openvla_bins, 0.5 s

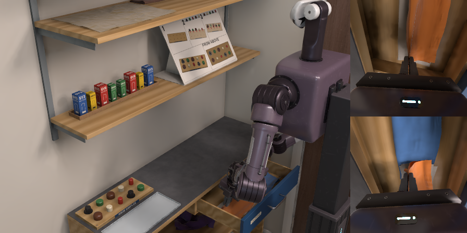R 359 316 2008, -19 79 59, 74 51 -45, 3. L 232 391 1878, -18 79 59, 74 51 -45, 2. Base. Camera 1966, -1 -89 -45

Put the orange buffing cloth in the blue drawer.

110 139 150 145 120 144 0 110 140 152 145 120 145 0 128 128 128
